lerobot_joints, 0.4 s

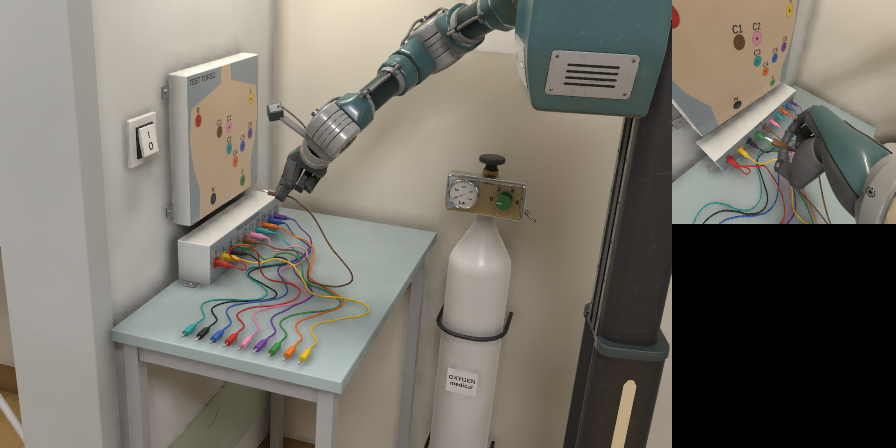R joints 48 56 -87 109 15 -89 160, 496 -293 172, 45 4 -89, 11 -99 2, 0, tips 17 35 106, 19 55 108, 7 45 63, -10 43 56, -22 42 51. Torso joints 902. Base. Camera 222 1074 656, 11 -93 -36, -99 -13 4
{"j1.pos": 48.2, "j2.pos": 56.4, "j3.pos": -87.0, "j4.pos": 109.2, "j5.pos": 14.6, "j6.pos": -89.4, "j7.pos": 159.7, "grip.pos": 0, "thumb_x.pos": 17.3, "thumb_y.pos": 35.3, "thumb_z.pos": 105.7, "index_x.pos": 18.6, "index_y.pos": 55.4, "index_z.pos": 107.9, "middle_x.pos": 6.6, "middle_y.pos": 44.8, "middle_z.pos": 62.9, "ring_x.pos": -10.1, "ring_y.pos": 43.4, "ring_z.pos": 55.7, "little_x.pos": -22.0, "little_y.pos": 42.1, "little_z.pos": 50.9, "t1.pos": 901.6, "forward.pos": 0.0, "left.pos": 0.0, "turn_left.pos": 0.0}

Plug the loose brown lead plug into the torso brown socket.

{"j1.pos": 51.9, "j2.pos": 60.1, "j3.pos": -78.4, "j4.pos": 107.7, "j5.pos": 25.4, "j6.pos": -97.3, "j7.pos": 160.6, "grip.pos": 0, "thumb_x.pos": 19.5, "thumb_y.pos": 49.7, "thumb_z.pos": 98.4, "index_x.pos": 21.4, "index_y.pos": 42.3, "index_z.pos": 99.4, "middle_x.pos": 6.6, "middle_y.pos": 44.9, "middle_z.pos": 62.9, "ring_x.pos": -10.2, "ring_y.pos": 43.6, "ring_z.pos": 55.4, "little_x.pos": -21.6, "little_y.pos": 42.1, "little_z.pos": 51.1, "t1.pos": 901.6, "forward.pos": 0.0, "left.pos": 0.0, "turn_left.pos": 0.0}
